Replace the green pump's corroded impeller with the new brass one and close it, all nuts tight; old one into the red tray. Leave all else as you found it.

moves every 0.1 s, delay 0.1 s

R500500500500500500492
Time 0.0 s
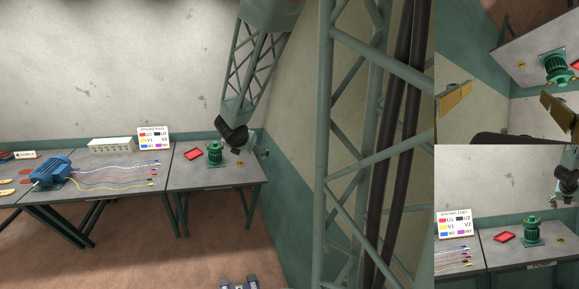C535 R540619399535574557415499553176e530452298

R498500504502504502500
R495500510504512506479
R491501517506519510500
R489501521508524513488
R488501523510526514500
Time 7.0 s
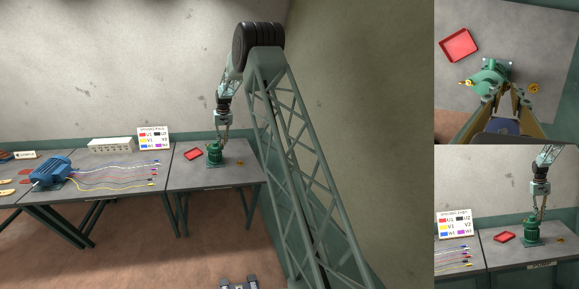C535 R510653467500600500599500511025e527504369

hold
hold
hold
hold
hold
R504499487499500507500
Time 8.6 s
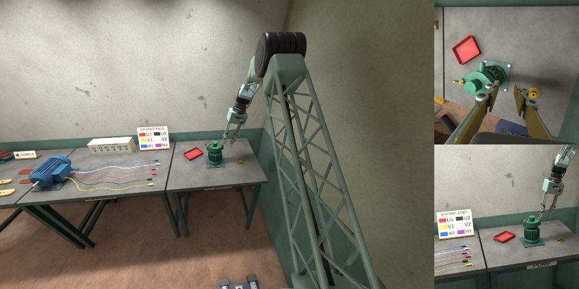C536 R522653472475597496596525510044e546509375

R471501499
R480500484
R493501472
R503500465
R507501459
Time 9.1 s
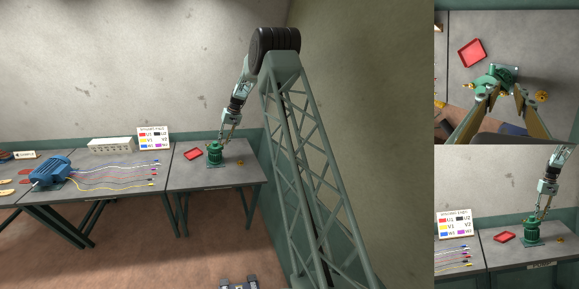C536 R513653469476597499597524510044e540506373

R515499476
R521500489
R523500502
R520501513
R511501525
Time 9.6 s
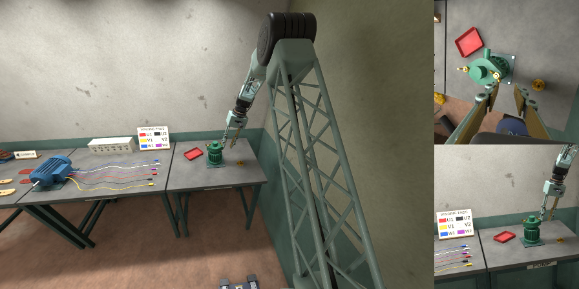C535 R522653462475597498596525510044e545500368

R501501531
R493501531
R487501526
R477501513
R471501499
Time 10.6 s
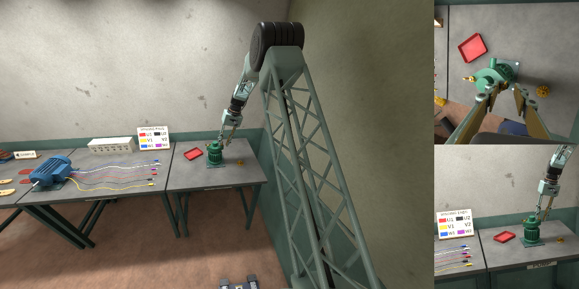C535 R513653467476597499597524510044e541504371

R522500489
R523500502
R520500513
R511501525
R501501531
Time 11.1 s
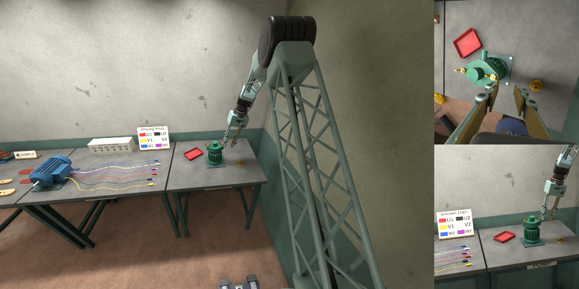C535 R523653464475597498596525510044e546501369

R493501531
R486500526
R477501513
R471501499
R479499485
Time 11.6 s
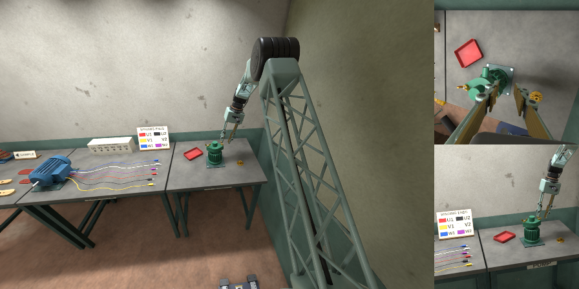C536 R518653476476597496596525510044e543512377

R492498478501500499492
R497498480501500494500
R495498487501500488478
R494499494501500483500
R495500498501500483500
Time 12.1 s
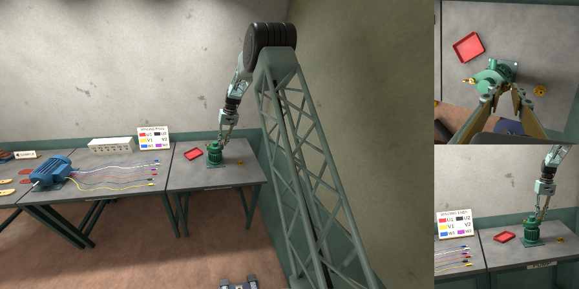C535 R511653467487599499599513510023e536504371

R497500500501500489500
hold
hold
R499500500
hold
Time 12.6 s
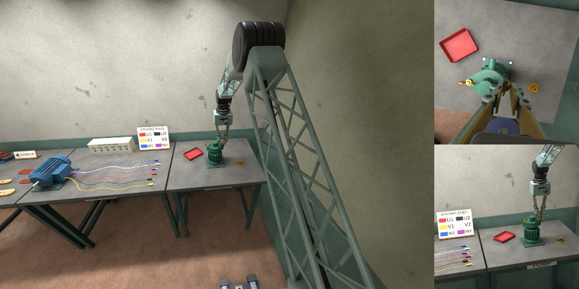C535 R510653467500600500599500510022e528504369

hold
R500500500500500500478
hold
hold
hold
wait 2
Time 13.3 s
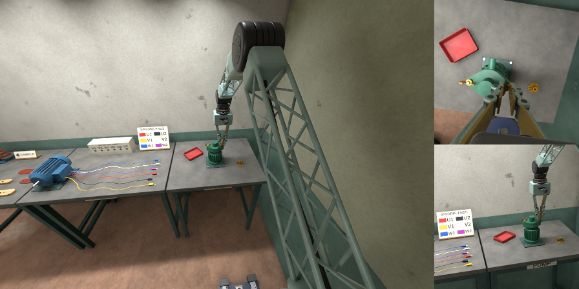C535 R510653467500600500599500510015e528504369

hold
hold
hold
hold
R500499500500492500500
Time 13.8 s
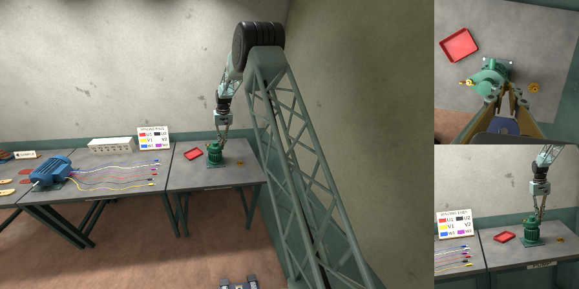C535 R510653467500600500599500510015e528504369

R500498500500484500500
R500498500500480500500
R500499500500480500500
R500499500500480500500
R500498500500482500500
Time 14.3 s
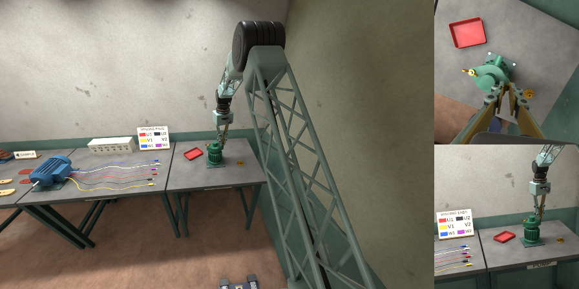C535 R510652467500600500591500540015e528504369

R500498500500489500500
R500499500
hold
hold
R500494500
R501489499
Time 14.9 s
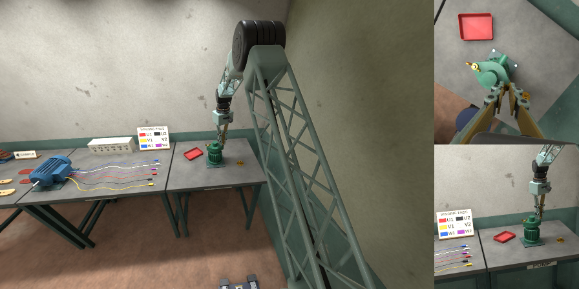C535 R510651467500600500585500552015e528503369

R507488493500503500500
R514493487500506500500
R521499480500509500500
R525505476499513500500
R526515476499515500500
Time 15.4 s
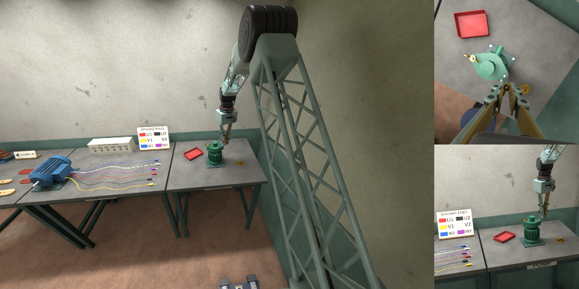C535 R517648460500600501590500543015e531497364

R524522478499515500500
R520530481499515499500
R517536484499516499500
R513543488499517499500
R510548491500518500500
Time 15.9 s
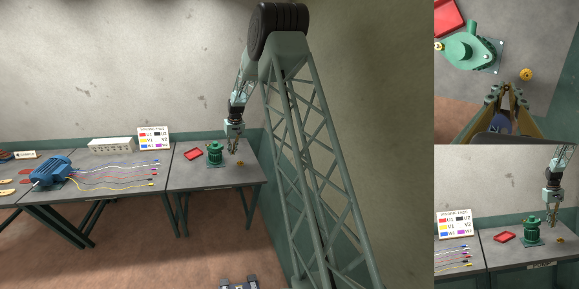C535 R528663450500600500599500514015e537496364

R506550494500518500500
R504550496501518499500
R502544498501514499500
R501536499501509500500
R500522500
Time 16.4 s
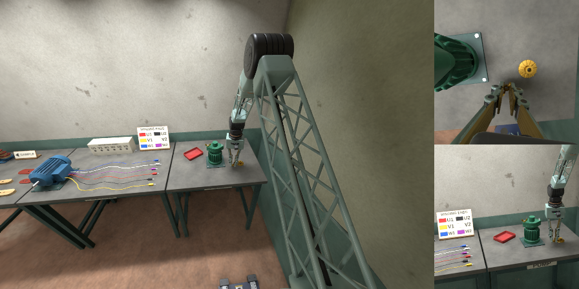C535 R531689447500600499599500484015e538510375

R500512500501501500517
R500503500
hold
hold
hold
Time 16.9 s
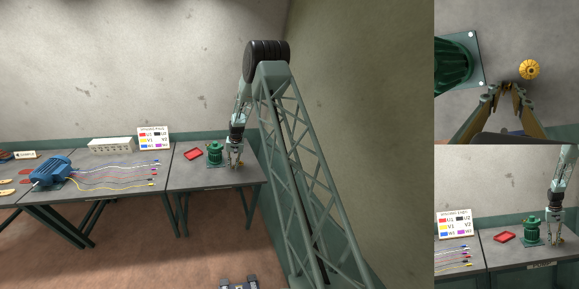C535 R531694447500600500598500481032e537514378

hold
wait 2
R500493500
R500483500
R499468500500505500500
R498457500500510500500
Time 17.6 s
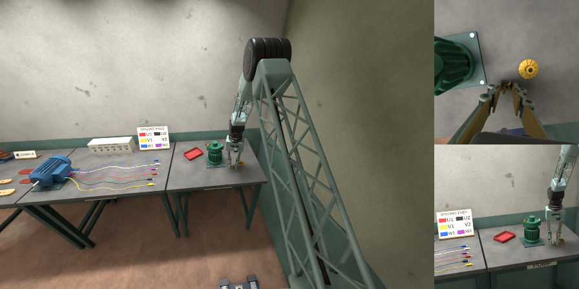C535 R531690447500600500598500481032e538511376

R495450501499515500500
R492449503499518500500
R489453505499518500500
R486456505499518500500
R482460507499517500500
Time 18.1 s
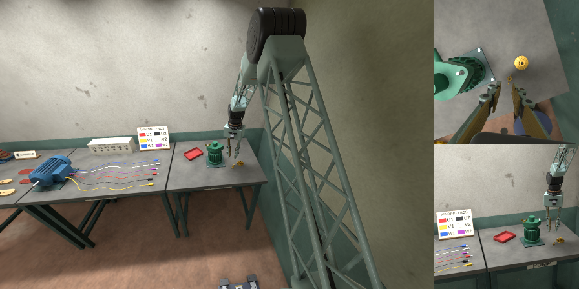C535 R529667448500600501591500458032e537497365

R478463509499516500500
R473468510499516500500
R469473511500516500500
R466479512500516500500
R462483514500516501500
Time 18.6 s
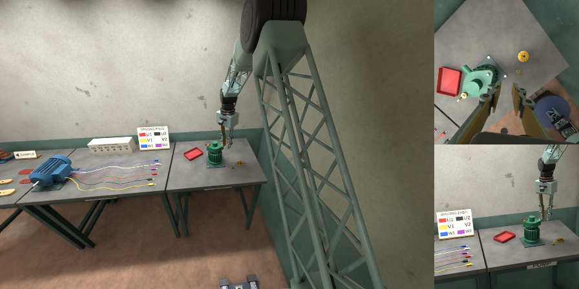C535 R515646453501600500571500430032e530491359

R459489515500517501500
R457493516500517501500
R455499517500517501500
R457503516500516501500
R468508511501511501500
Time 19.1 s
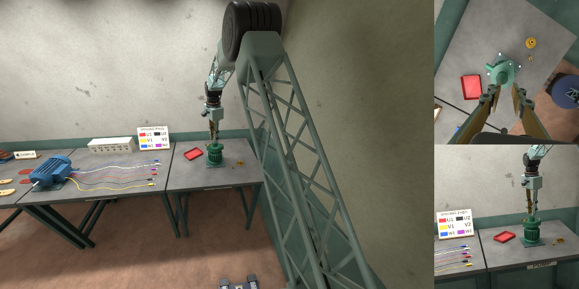C535 R496639460501600500549499413032e519497362

R483510506501505501500
R494506502
hold
hold
hold
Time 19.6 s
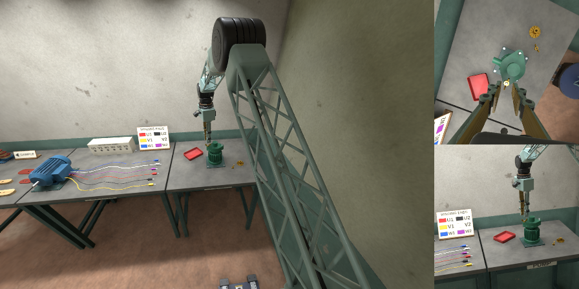C536 R484643464501600499536499407032e513502365

R500507501500501500500
R500513501
R499520500
R500523499
R500518500
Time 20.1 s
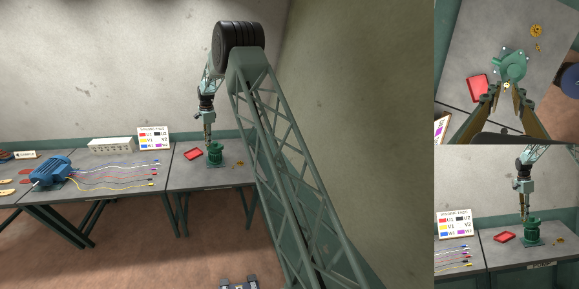C535 R484646464500600499535499406032e513505366

R500511501
R500504500
hold
hold
R500500500500500500468
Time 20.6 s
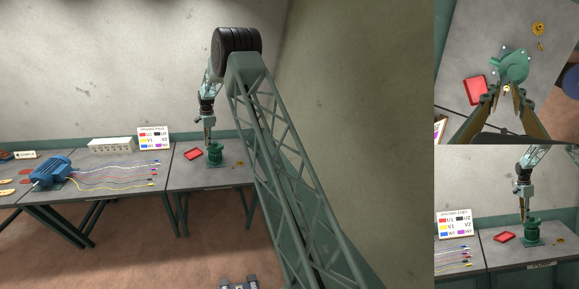C535 R484653464500600500535500406032e512507368

hold
hold
hold
hold
hold
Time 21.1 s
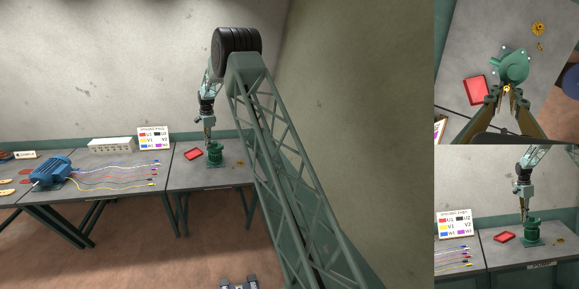C535 R484653464500600500535499406016e512507368

hold
hold
hold
hold
R500500500500486500500
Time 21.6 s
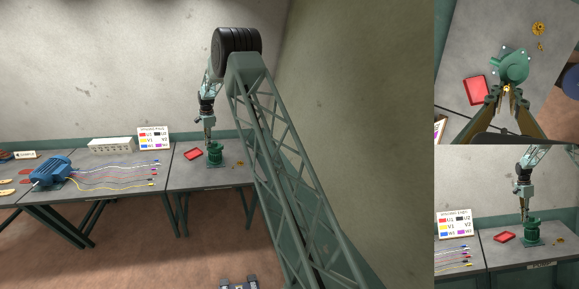C535 R484653464500600500535499406015e512507368

R500500500500471500500
R500500500500466500500
R500500500500466500500
R500500500500466500500
R500500500500465500500
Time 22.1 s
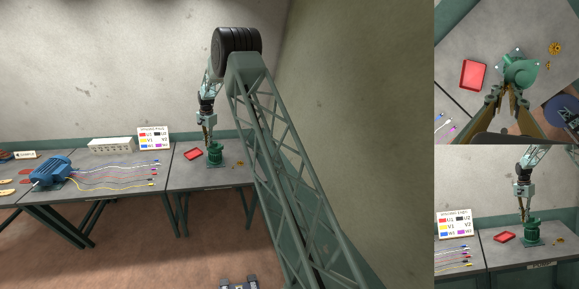C535 R484653464500600500578500438015e512507368

R500500500500465500500
R500500500500466500500
R500500500500466500500
R500500500500468500510
R500500500500480500507
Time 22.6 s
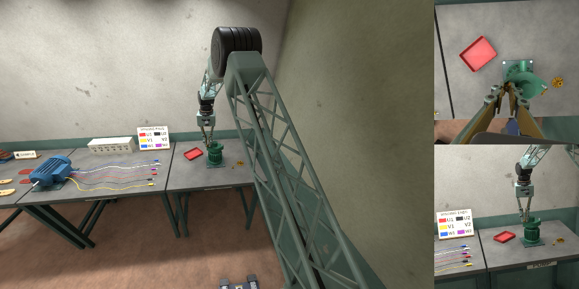C535 R484653464500600500600500492015e512507368

R500500500500493500500
hold
R501500500
hold
hold
hold
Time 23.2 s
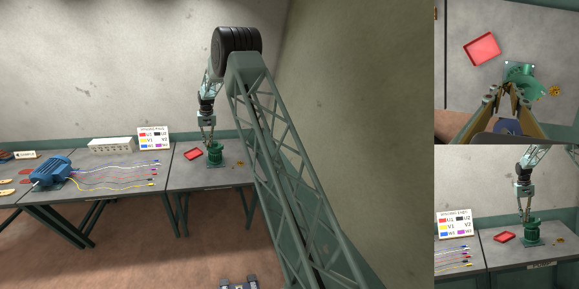C535 R484653464500600500599500510022e513507368

hold
R496498512501500493500
R490497523501500486522
R477501520501500483500
R471504509502500483500
R472503496503500489500
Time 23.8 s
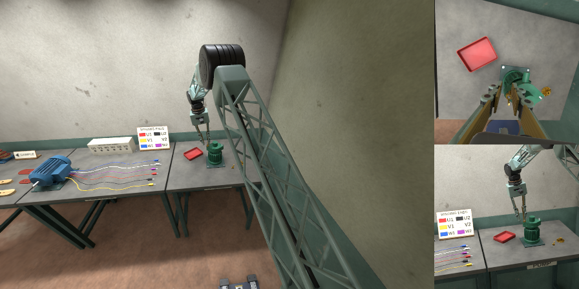C536 R478653471518598500598482510034e503516371

R478502486
R491499475
R498498469
R507499468
R513499474
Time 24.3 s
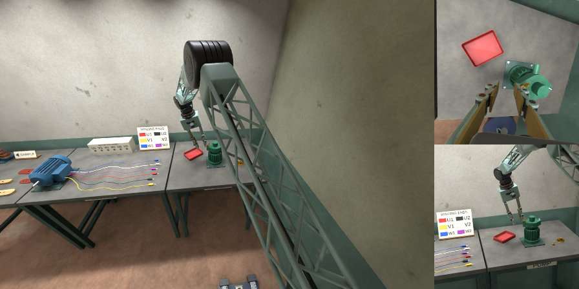C535 R471653461525597504596475510044e493514366

R522500488
R528499502
R521499517
R507500527
R497501534
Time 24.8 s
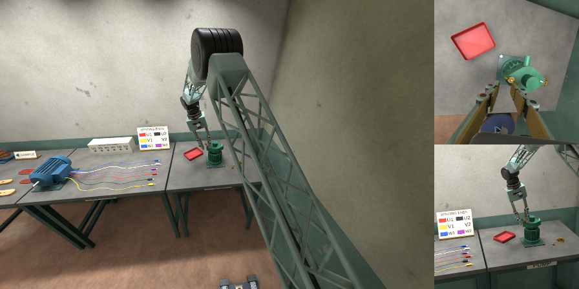C535 R481653458524597503597476510042e499508364

R494503537
R487503524
R478500511
R476500498
R480501487
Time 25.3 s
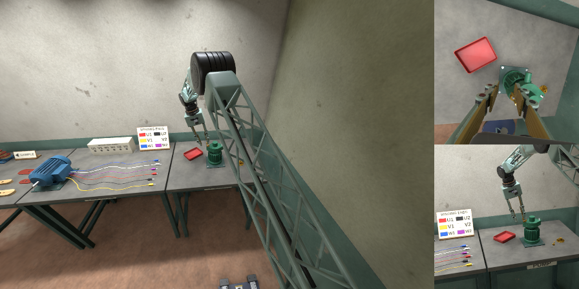C535 R475653471525597501596476510044e496520372

R489500476
R498499469
R507499469
R514498475
R522500488
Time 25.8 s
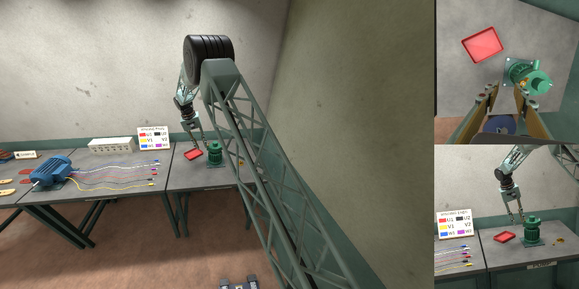C535 R473653458525597504596475510044e494511364

R528500501
R520500516
R507501528
R497501534
R494502535
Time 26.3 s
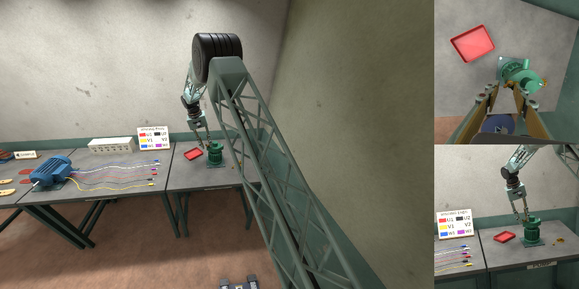C535 R481653461524597502597476510043e499510366

R486501524
R478500512
R476500498
R480501487
R489500476
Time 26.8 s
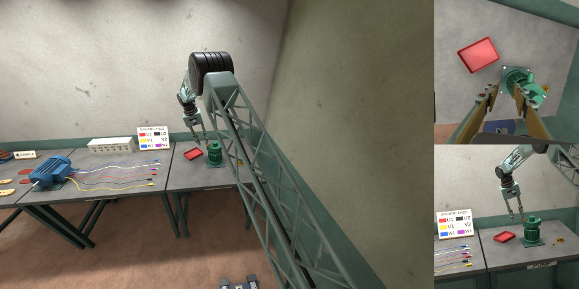C536 R473653469525597501596475510044e495521371

R498499469
R507499469
R513499475
R523500488
R528500501
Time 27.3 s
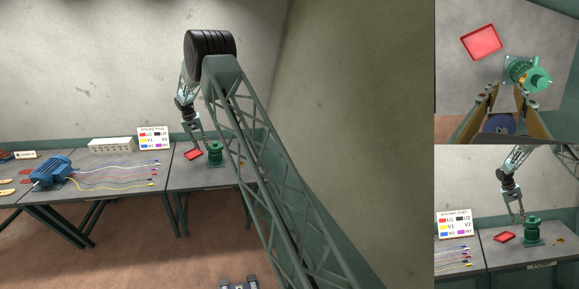C535 R473653456525597504596475510044e494508362

R521499515
R509500522499500501492
R503499519498500506500
R505498512498500512478
R506498507499500516500
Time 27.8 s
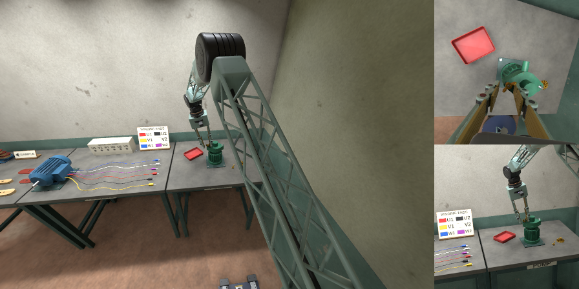C536 R482653463518598501598482510036e502510366

R504500504499500517500
R503500501500500511500
R501500500500500505500
hold
hold
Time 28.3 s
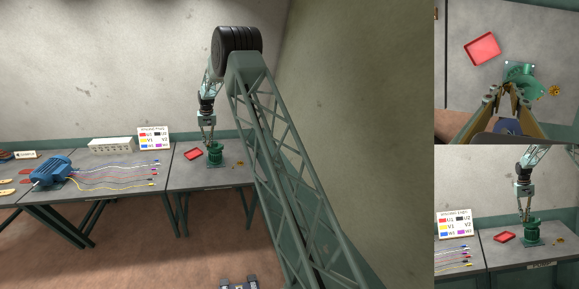C535 R484653464500600500599500510022e513506368

R499500500500500500479
R500500500
hold
hold
hold
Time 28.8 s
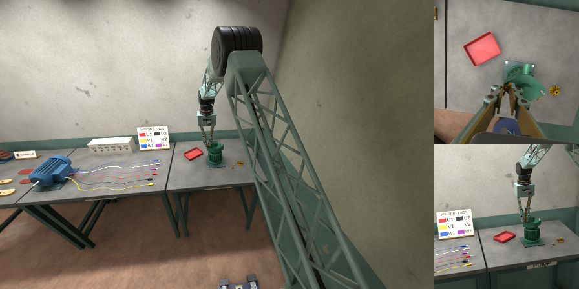C535 R484653464500600500599500510016e513506368

hold
hold
hold
R500499500500492500500
R500498500500483500500
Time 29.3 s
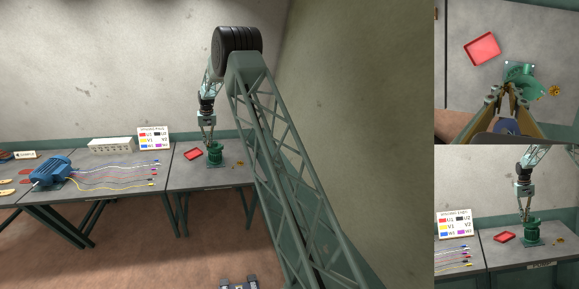C535 R484653464500600500599500512015e513506368

R500498500500473500500
R500499500500465500500
R500500500500462500500
R500500500500462500500
R500500500500462500500
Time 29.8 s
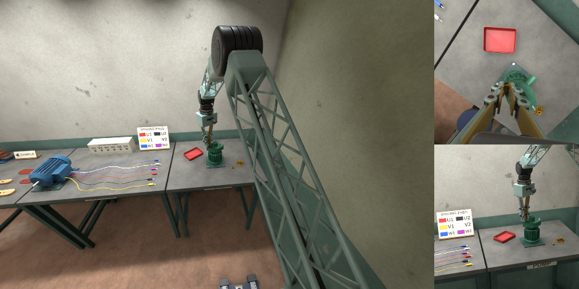C535 R484652464500600500580500560015e513506368

R500500500500462500500
R500500500500462500500
R500500500500462500500
R500500500500462500500
R500500500500462500500
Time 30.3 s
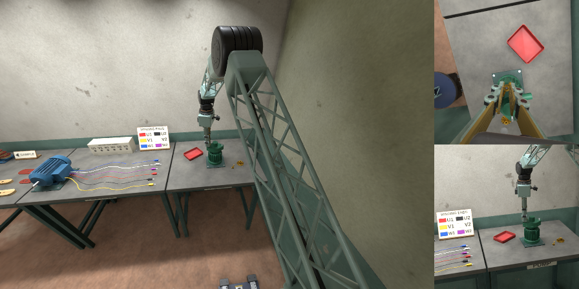C535 R484652464500600500513500599015e513506368

R500500500500461500500
R500499500500463500500
R500498500500470500500
R500498500500478500500
R500499500500488500500
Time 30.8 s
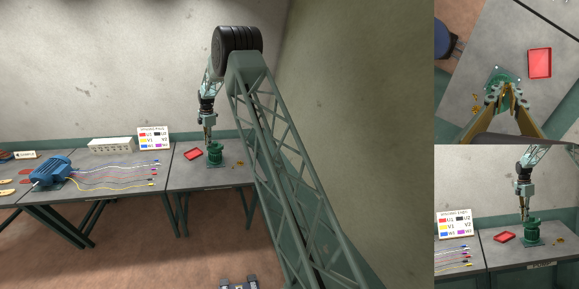C535 R484652464500600500454500589015e513506368

hold
hold
R500493500
R498488499500501500500
R491488497501505500500
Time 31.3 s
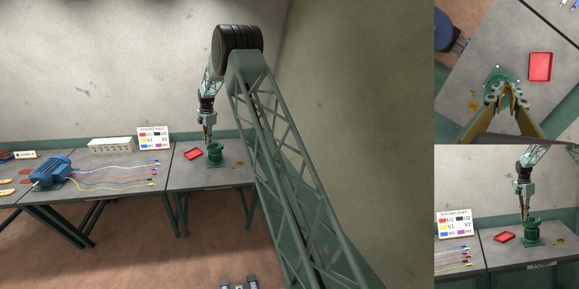C536 R484650464500600500445500584015e513506367

R482493495500510500500
R474499491500516499500
R469506489500522500500
R467516489500525500500
R471523490500525501500
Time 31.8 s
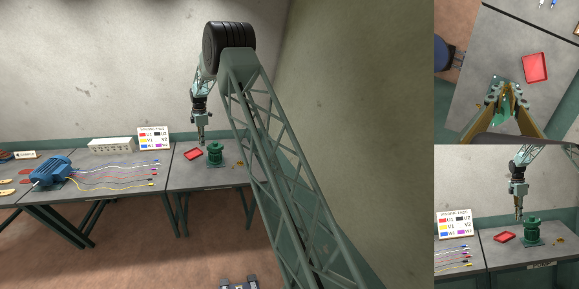C535 R473648461500600500467500594015e507504364

R475532492500527501500
R480538493500529501500
R484545495500531501500
R488549495501533501500
R492550497501534501500
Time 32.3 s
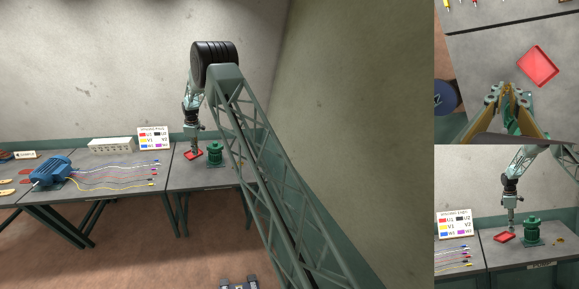C535 R460669456501600499526501597015e497514368

R495549498501532501500
R498544499501524501500
R499535500501515501500
R500522500501507500500
R500511500501502500517
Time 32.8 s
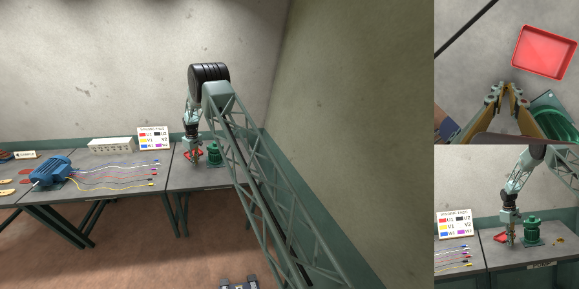C535 R458692456500600500565500576015e493528375

R500504500
hold
hold
hold
hold
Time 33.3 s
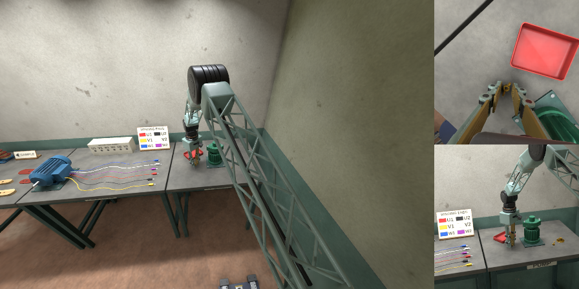C535 R458694456500600500566500575031e492529376

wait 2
R500494500
R500485500500500500503
R501468499502503501500
R502456499504507502506
R505448499507511502500
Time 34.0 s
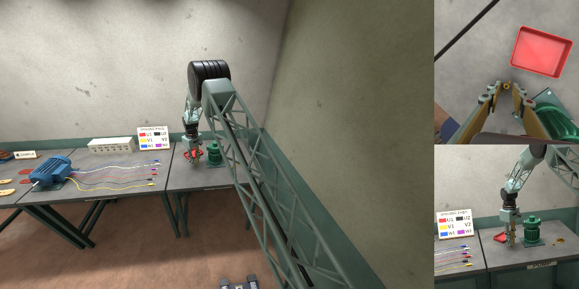C536 R458687455500600502567499574034e494524373

R508448500508513502504
R512450501508513503500
R516451503507513504503
R520457504506512504500
R523463505506511503500
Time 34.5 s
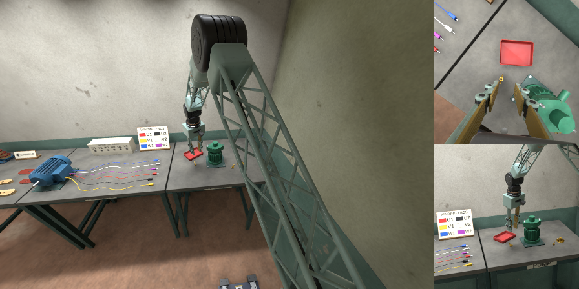C535 R463660456496598517583494556045e501500358

R528469507506511504500
R531473508506511504505
R535478509506510504500
R536483509506510505504
R540488510506511505500
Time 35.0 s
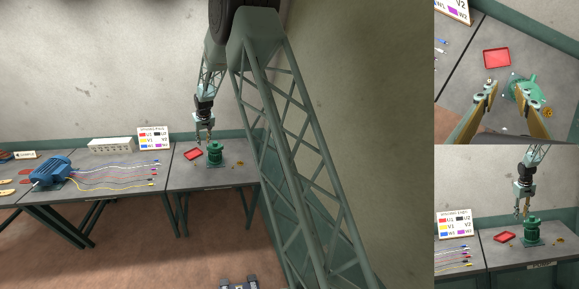C535 R479643460492595530593495537050e514486349

R540492510506510505500
R531496508504507503500
R522498506502504501500
R510500503
hold
